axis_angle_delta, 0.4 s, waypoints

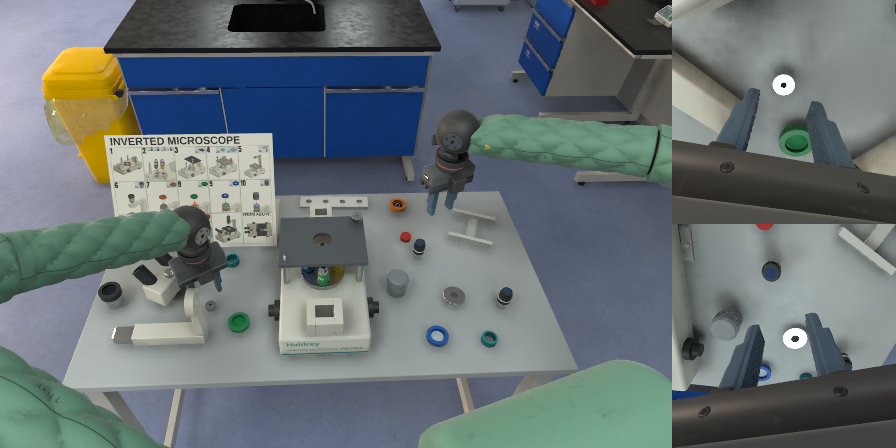R 771 -96 202, 0 0 -100, 37 -93 0, 40. L 647 453 71, 0 0 -100, 50 -87 0, 45. Camera -24 206 950, 71 -5 -71, -6 -100 2

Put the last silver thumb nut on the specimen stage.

right position: 0.0 0.1 0.0
left position: 0.1 0.0 -5.2
